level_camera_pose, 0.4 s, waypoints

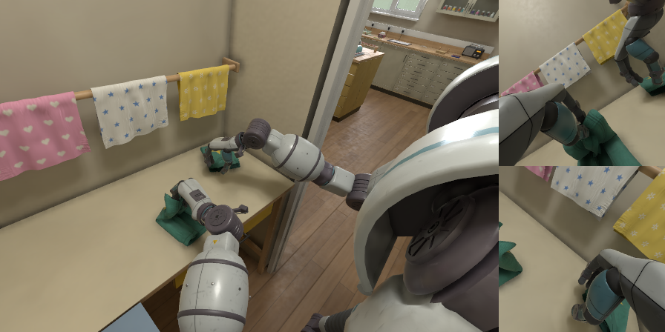R -59 634 794, -13 99 7, -85 -14 51, 46, tips 21 25 153, 30 91 155, 6 91 155. L -152 624 585, -45 79 43, 56 62 -55, 0, tips 23 -48 154, 31 -67 155, 4 -59 154. Base. Camera 1526, 7 61 79, 99 -12 0
R485658448487599507415486551046t500500500i500500500m500500500 L462656396455579543556562445000t500500500i500500500m500500500 B500500500

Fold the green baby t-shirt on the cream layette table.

Rt500499500i500499500 L467662393451572549551569449000t503461481i497526487m504511494
